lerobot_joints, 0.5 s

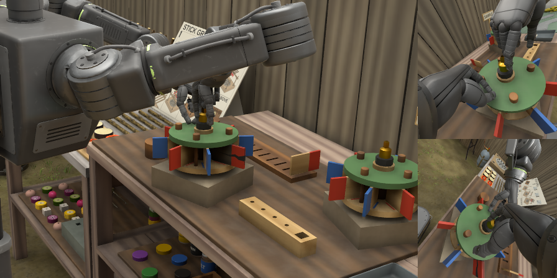R joints 114 42 -116 119 100 -43 3, 434 -63 196, -4 -11 -99, 35 93 -12, 42, tips 13 2 104, 13 78 105, 5 36 62, -8 34 55, -18 33 50. L joints 97 42 -111 108 97 -29 27, 476 23 154, -27 -32 -91, -74 67 -1, 0, tips 17 -33 103, 14 -45 103, 6 -37 60, -8 -34 54, -18 -33 48. Torso joints 712. Base. Camera -557 -1137 705, 64 68 -36, 74 -68 3
{"right_j1.pos": 113.9, "right_j2.pos": 41.6, "right_j3.pos": -116.1, "right_j4.pos": 118.6, "right_j5.pos": 99.7, "right_j6.pos": -43.2, "right_j7.pos": 2.8, "right_grip.pos": 53, "right_thumb_x.pos": 12.6, "right_thumb_y.pos": 2.2, "right_thumb_z.pos": 104.3, "right_index_x.pos": 13.1, "right_index_y.pos": 78.2, "right_index_z.pos": 104.9, "right_middle_x.pos": 5.2, "right_middle_y.pos": 36.3, "right_middle_z.pos": 62.3, "right_ring_x.pos": -8.1, "right_ring_y.pos": 33.8, "right_ring_z.pos": 55.2, "right_little_x.pos": -17.5, "right_little_y.pos": 32.7, "right_little_z.pos": 49.7, "left_j1.pos": 97.0, "left_j2.pos": 41.6, "left_j3.pos": -110.7, "left_j4.pos": 108.1, "left_j5.pos": 97.4, "left_j6.pos": -29.3, "left_j7.pos": 26.9, "left_grip.pos": 0, "left_thumb_x.pos": 16.8, "left_thumb_y.pos": -32.7, "left_thumb_z.pos": 102.6, "left_index_x.pos": 14.1, "left_index_y.pos": -45.5, "left_index_z.pos": 102.9, "left_middle_x.pos": 5.6, "left_middle_y.pos": -36.7, "left_middle_z.pos": 60.4, "left_ring_x.pos": -8.1, "left_ring_y.pos": -34.4, "left_ring_z.pos": 53.5, "left_little_x.pos": -17.5, "left_little_y.pos": -32.8, "left_little_z.pos": 48.5, "t1.pos": 712.4, "forward.pos": 0.0, "left.pos": 0.0, "turn_left.pos": 0.0}

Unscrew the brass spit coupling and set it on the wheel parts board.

{"right_j1.pos": 116.0, "right_j2.pos": 43.1, "right_j3.pos": -119.2, "right_j4.pos": 118.2, "right_j5.pos": 95.8, "right_j6.pos": -42.8, "right_j7.pos": 11.9, "right_grip.pos": 51, "right_thumb_x.pos": 12.5, "right_thumb_y.pos": 2.0, "right_thumb_z.pos": 104.3, "right_index_x.pos": 11.7, "right_index_y.pos": 75.2, "right_index_z.pos": 105.1, "right_middle_x.pos": 5.2, "right_middle_y.pos": 36.3, "right_middle_z.pos": 61.9, "right_ring_x.pos": -8.2, "right_ring_y.pos": 33.9, "right_ring_z.pos": 55.4, "right_little_x.pos": -17.7, "right_little_y.pos": 32.7, "right_little_z.pos": 49.4, "left_j1.pos": 96.2, "left_j2.pos": 41.2, "left_j3.pos": -111.3, "left_j4.pos": 107.6, "left_j5.pos": 96.8, "left_j6.pos": -28.9, "left_j7.pos": 27.0, "left_grip.pos": 8, "left_thumb_x.pos": 12.9, "left_thumb_y.pos": -26.0, "left_thumb_z.pos": 104.6, "left_index_x.pos": 12.6, "left_index_y.pos": -53.1, "left_index_z.pos": 105.4, "left_middle_x.pos": 5.6, "left_middle_y.pos": -36.6, "left_middle_z.pos": 60.4, "left_ring_x.pos": -8.1, "left_ring_y.pos": -34.4, "left_ring_z.pos": 53.6, "left_little_x.pos": -17.2, "left_little_y.pos": -32.7, "left_little_z.pos": 48.5, "t1.pos": 712.5, "forward.pos": 0.0, "left.pos": 0.1, "turn_left.pos": 0.0}
